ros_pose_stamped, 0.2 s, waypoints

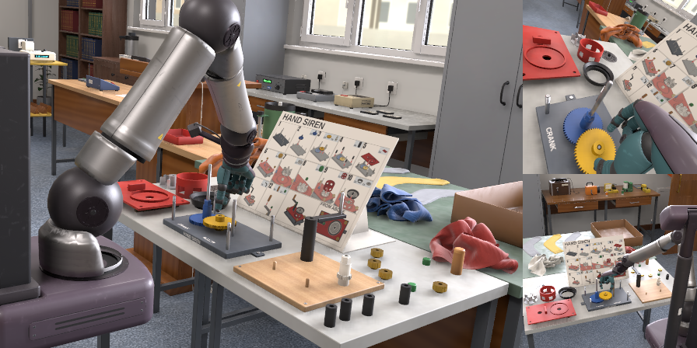R 511 256 70, -12 13 -98, 76 65 -1, 28, tips 15 17 124, 16 76 126, 7 44 66, -10 42 59, -22 41 54. Base. Camera -333 -917 489, 61 75 -23, 78 -62 8
pose: {position: {x: 0.5113, y: 0.2561, z: 0.0703}, orientation: {x: -0.419, y: -0.904, z: -0.035, w: 0.084}}
gripper: {position: 0.0278}
thumb: {thumb_x: 0.0154, thumb_y: 0.0172, thumb_z: 0.1244}
index: {index_x: 0.0156, index_y: 0.0758, index_z: 0.1257}
middle: {middle_x: 0.0068, middle_y: 0.0442, middle_z: 0.0664}
ring: {ring_x: -0.0100, ring_y: 0.0415, ring_z: 0.0591}
little: {little_x: -0.0221, little_y: 0.0406, little_z: 0.0536}
base: {forward: 0.0000, left: 0.0000, turn_left: 0.000}

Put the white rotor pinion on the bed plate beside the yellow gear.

pose: {position: {x: 0.5120, y: 0.2302, z: 0.1200}, orientation: {x: -0.419, y: -0.904, z: -0.035, w: 0.084}}
gripper: {position: 0.0290}
thumb: {thumb_x: 0.0155, thumb_y: 0.0168, thumb_z: 0.1244}
index: {index_x: 0.0155, index_y: 0.0765, index_z: 0.1258}
middle: {middle_x: 0.0062, middle_y: 0.0443, middle_z: 0.0725}
ring: {ring_x: -0.0100, ring_y: 0.0404, ring_z: 0.0638}
little: {little_x: -0.0210, little_y: 0.0395, little_z: 0.0573}
base: {forward: -0.0001, left: 0.0001, turn_left: 0.000}
